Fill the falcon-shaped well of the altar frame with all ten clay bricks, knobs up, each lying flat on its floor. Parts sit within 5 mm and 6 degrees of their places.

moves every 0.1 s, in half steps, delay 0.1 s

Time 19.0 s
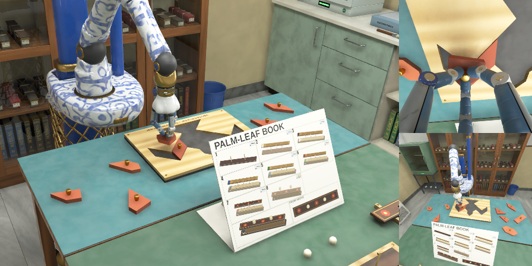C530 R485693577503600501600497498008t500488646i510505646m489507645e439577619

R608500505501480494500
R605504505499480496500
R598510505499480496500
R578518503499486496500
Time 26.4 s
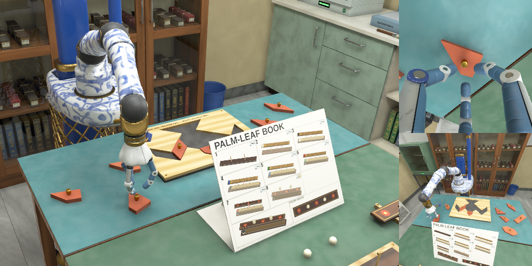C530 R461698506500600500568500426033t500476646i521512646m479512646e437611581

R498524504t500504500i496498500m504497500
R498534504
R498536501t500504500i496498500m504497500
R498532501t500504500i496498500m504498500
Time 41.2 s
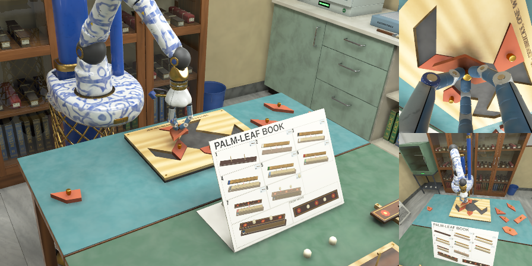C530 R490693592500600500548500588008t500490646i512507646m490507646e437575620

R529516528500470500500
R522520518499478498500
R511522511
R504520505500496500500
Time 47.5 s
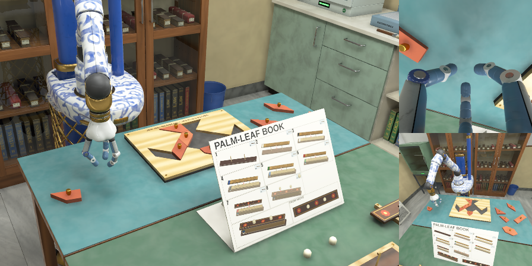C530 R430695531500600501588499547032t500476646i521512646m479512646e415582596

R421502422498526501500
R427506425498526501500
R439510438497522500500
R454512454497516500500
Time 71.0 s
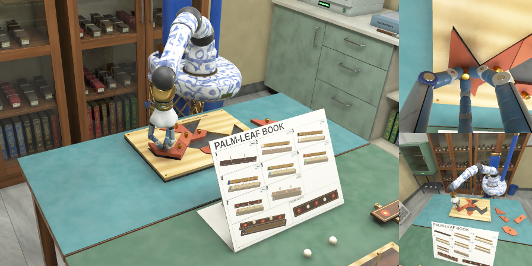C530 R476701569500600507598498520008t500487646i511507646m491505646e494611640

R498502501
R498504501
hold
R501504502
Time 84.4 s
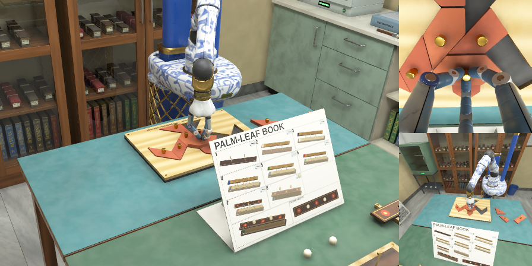C530 R509703591503600497600497502008t500489646i511508646m490507646e512587656

R500508497505500504500
R502508496505500504500
R502506499
hold
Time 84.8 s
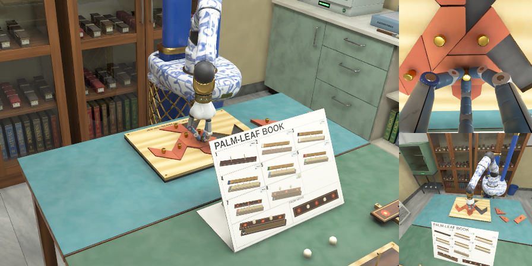C530 R510705591501600501600499502008t500489646i511508646m490507646e513589653

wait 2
Ri477489484
Rt500513493i482491489m518492489
Rt500505498i493497497m506497497
Rt500499500i501500500m499500500
Rt500499500m499500500
Rt500498500i501501500m499501500
Rt500498499i501501499m499501499
Rt500493500i505502500m495503500
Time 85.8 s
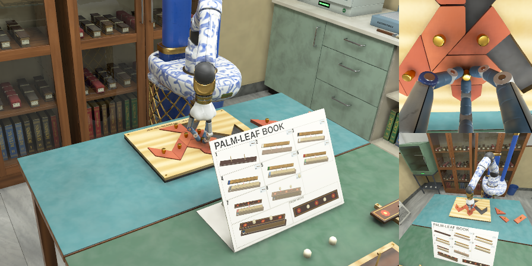C530 R509705591501600501600499502014t500487646i513509647m487509646e513589653

Rt500490500i509504500m491505500
Ri507503500m492503500
R500500500t500494500m495502500
hold
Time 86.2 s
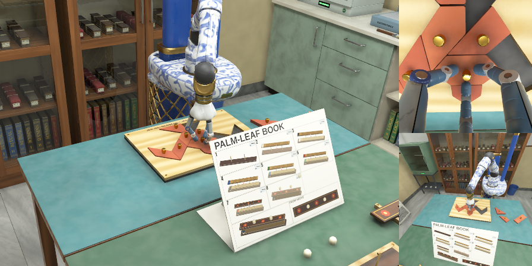C530 R509705591501600501600499502031t500477646i520512646m480512646e513589653

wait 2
R500496500
R500490500
R500478500
R501470502
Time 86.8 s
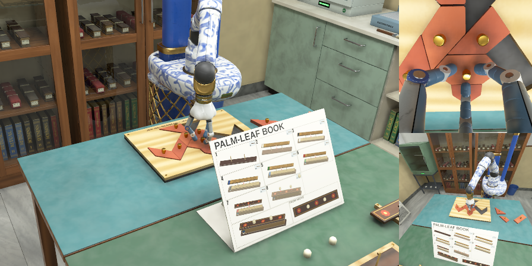C530 R509705591501600501600499502032t500476646i521512646m479512646e513589653

R506464505500498500500
R517464509500494500500
R539470521500488500500
R560480532500480500500
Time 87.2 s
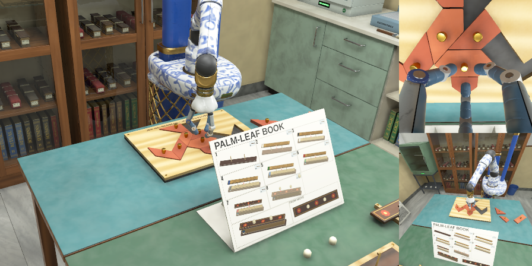C530 R512697592501600500600499505033t500476646i521512646m479512646e515584659

R579490540500474500500
R591496546502470499500
R596500549503468500500
R598500551501468502500
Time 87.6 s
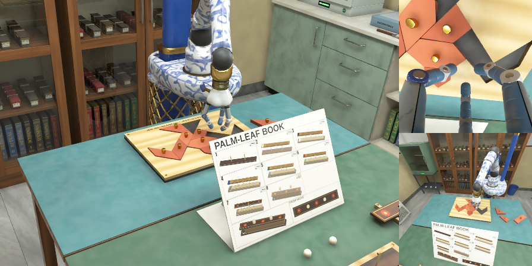C530 R529695600501600501597499523033t500476646i521512646m479512646e520580664

R598500551500468500500
R596500549499468498500
R596500549500468500500e537496522
R596500549500468500500e540498522
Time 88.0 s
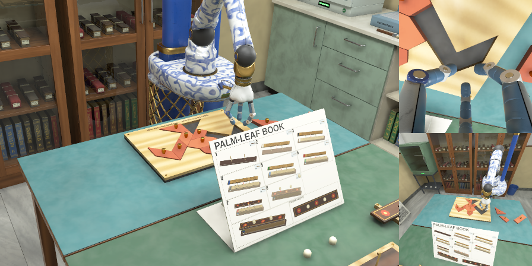C530 R547695609501600500590499543033t500476646i521512646m479512646e526578668

R596500549502468499500
R596500549502468499500
R596500549500468500500
R596498549500468500500
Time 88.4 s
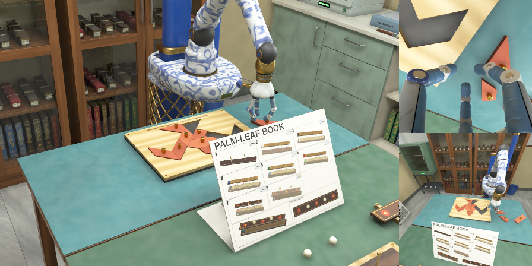C530 R567695620500600501578499562033t500476646i521512646m479512646e534578672

R596498549499468498500
R596500549499468498500
R596500549500468500500
R598498548500468500500
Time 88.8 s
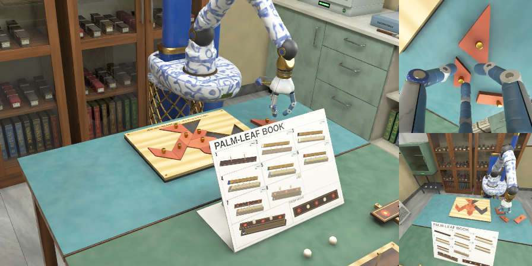C530 R590695631500600500559500580033t500476646i521512646m479512646e544581675

R596500549500468500500
R596500549499470498500
R596502549499470498500
R591506546500470497500e550530512
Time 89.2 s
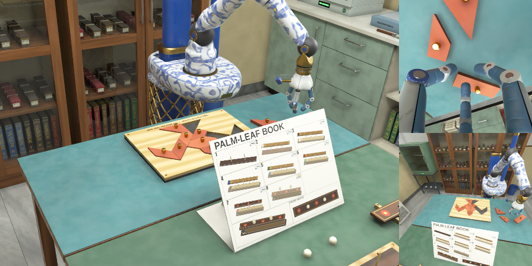C530 R607695640499600500542500591033t500476646i521512646m479512646e551585676

R575512538502476499500
R555514528500482500500
R531512517499490498500
R515508506
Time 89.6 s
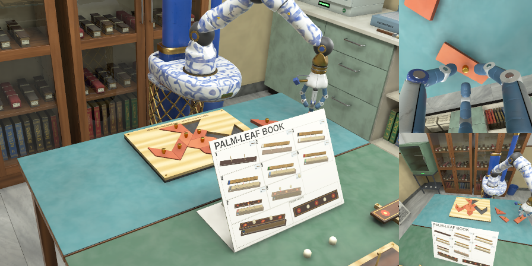C530 R624698649499600500525500597033t500476646i521512646m479512646e561592678

R503506500499498498500
R500502500
hold
hold
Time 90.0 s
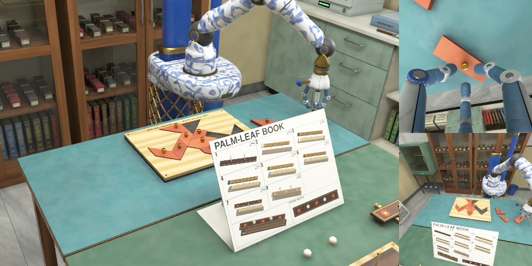C530 R625699649500600499523501597033t500476646i521512646m479512646e561592678

hold
hold
R500510497t500504500i496498500m503498500
R502522496
R503532498i496498500m503498500
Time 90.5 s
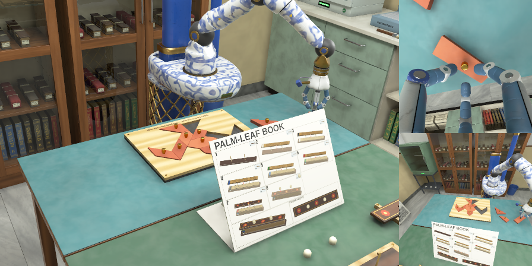C530 R625700649500600499523501597030t500477646i520512646m480512646e562592678

R503534498t500504500i496497500m503498500
R502530499t500504500i496497500m503498500
R502522499m503498500
R500514500t500504500i496498500m504498500
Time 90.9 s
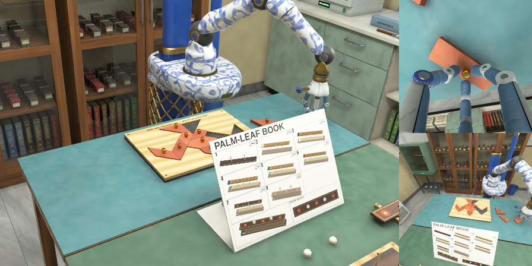C530 R626707649500600500523500597019t500483646i514508646m484509646e564597676

R500508500t500504500i496498500m504498500
Ri496498500m504498500
Rt500504500i501500500m504498500
Rt500499500m504498500
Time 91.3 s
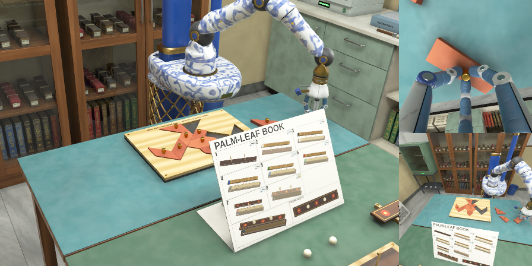C530 R626708649500600499523501597013t500486646i513508647m488507646e565597676

Rm502499500
Rt500506497i489494495m507495496
Rt500512494i483490491m513492491
Rt500509496i487492493m510494493
Rt500510495i486492492m512493492
R498496501t500513494i483490490m515491490
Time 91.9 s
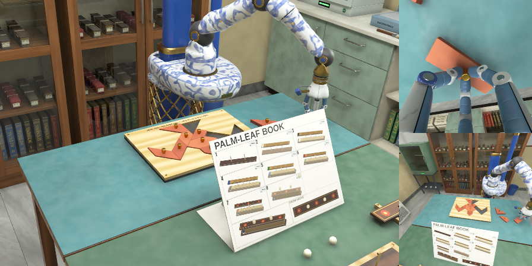C530 R626708649500600499523501597009t500487646i512507646m490506646e565597676

R498488501
R500476500
R499462498
R496450498
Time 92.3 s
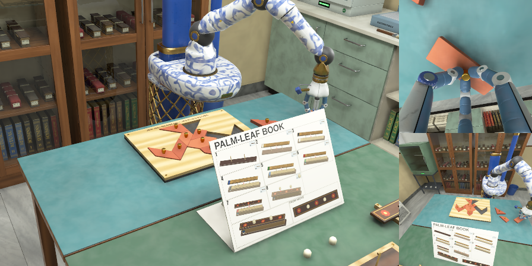C530 R626706649500600499523501597009t500488646i511507646m490506646e564596677

R486444495502506499500t500513493i482489489m517492490
R474450490503512500500t500515492i480487487m519490488
R452466477503520500500t500517490i478486484m521489485
R434482468501528502500t500518490i477486484m522489485
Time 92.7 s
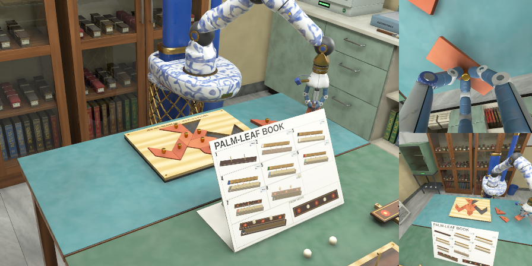C530 R623696648501600500527500596009t500488646i511507646m490506646e559590678

R421492460501536502500i477486483
R416496461503538500500
R414498458503538500500
R412498459503538500500
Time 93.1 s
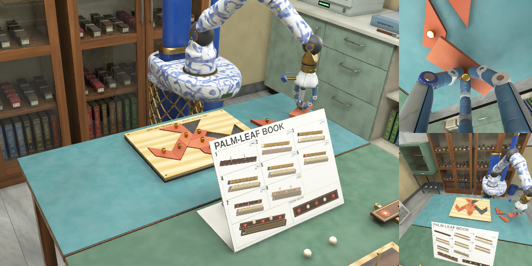C530 R608693640501600501549499587008t500488646i511507646m490506646e551584677

R412498459502538503500
R414500458502538503500
R414500458501538502500
R412500459503538500500
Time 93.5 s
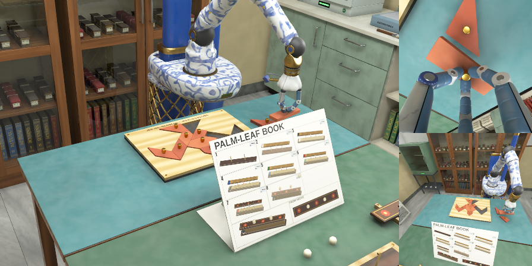C530 R590693631500600503571498571008t500488646i511507646m490506646e542580675

R412498459504538502500
R414498458502538503500
R414498458502538503500
R414498458501538502500e480498490
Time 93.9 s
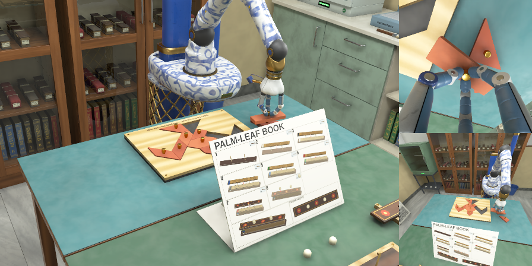C530 R572693623501600504587497548008t500488646i511507646m490506646e535578673

R414498458501538502500
R415498459502538503500
R414498458502538503500
R414500458502538503500
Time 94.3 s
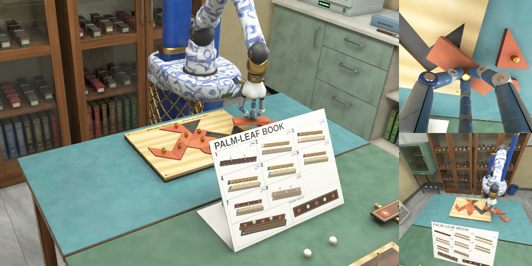C530 R554693614501600506597498523008t500488646i511507646m490506646e530578670

R415506459502536503500
R421510463501534504500t499517490i477485483m522490486
R438516469500528503500
R457520478500520500500
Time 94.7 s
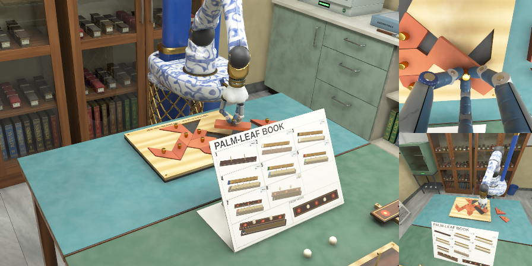C530 R535695605500600507600500494008t500488646i511507646m490506646e525581664

R476522488500512500500
R489520496
R497514500
R500510500
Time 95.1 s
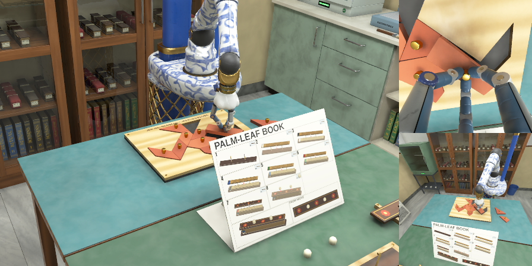C530 R530700603501600507599500486008t500488646i511507646m490506646e524584661

hold
hold
hold
hold
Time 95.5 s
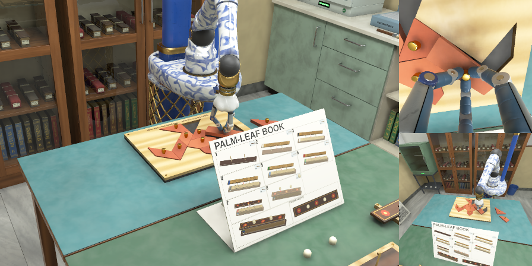C530 R530701603501600507599500486008t500488646i511507646m490506646e524584660

hold
R500500500503496500500
R500500500506492501500
R500500497504492499500
R500500497504494499500
R500500500
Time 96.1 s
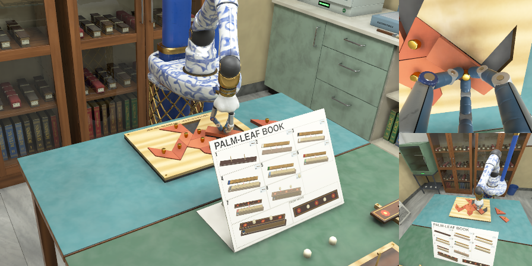C530 R530701603500600510600500490008t500488646i511507646m490506646e524585659

R500502500t499517490i477484482m522491486
R500502500
R498504501
R498504501
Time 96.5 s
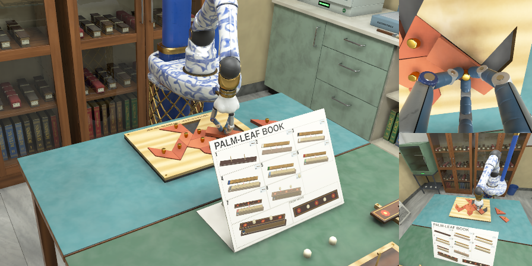C530 R530702603500599511600500492008t500488646i511507646m490506646e524586658

R497504502
R497504500
R500504497
R502502496
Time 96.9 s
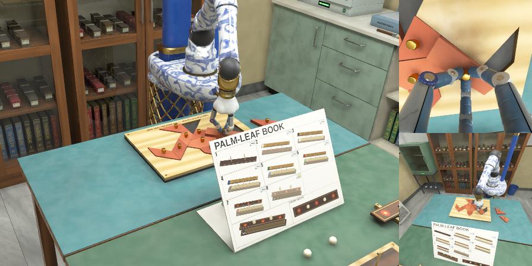C530 R530703603501599511600500492008t500488646i511507646m490506646e524586658

R502502499t499517490i476485482
R501504502494500502500
R501506504490500503500t499517490m521491487
R501508507488500501500t499517490
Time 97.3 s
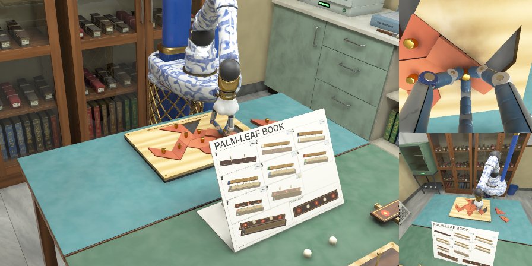C530 R530704602500600510600501492008t500488646i511507646m490506646e524586658

R501508504491498502500t499517490
Rt499517490
R501500502497500500500t499517490
Rt499517490
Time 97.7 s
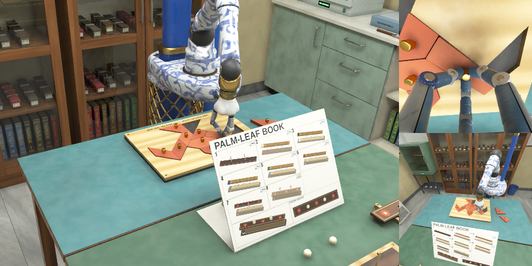C530 R530705603499600504600502493008t500488646i511507646m490506646e525585660

Rt499517490
Rt499513493i481488488m517493491
Rt500505498i493496497m506498498
Rt500499500i501500500m499500500
Rt500499500i501500500m499501500
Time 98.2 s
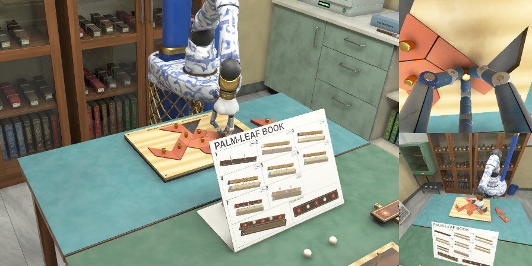C530 R530705603499600503600501492010t500488646i512508647m489507646e525585660

Rt500498499i501501499m499501499
Rt500498499i502501499m499501499
Rt500494500i505503500m495503500
Rt500491501i508504500m491505500
hold
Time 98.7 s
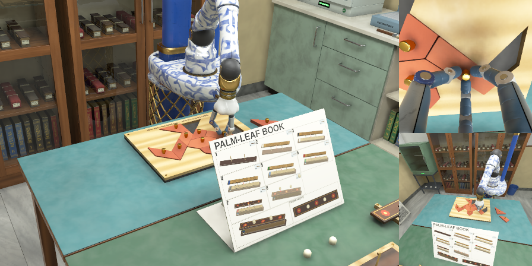C530 R530705603499600503600501492019t500483646i515510646m486509646e525585660

hold
Rt500498500
hold
hold
R500496500
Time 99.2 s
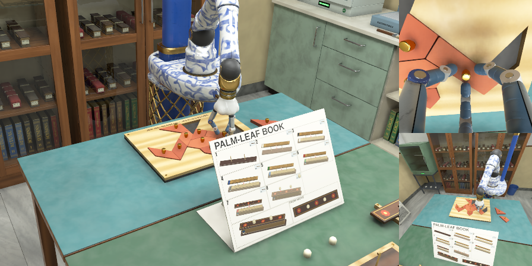C530 R530705603499600503600501492033t500476646i521513647m479513646e525585660

R500490500
R500480500
R500470500
R505464504500498500500
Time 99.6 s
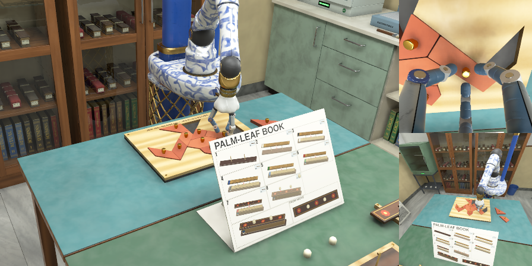C530 R530703603499600503600501492033t500476646i521513647m479513646e525584661

R513464510500494500500
R532472525500488500500
R551480539500480500500
R566490550500474500500
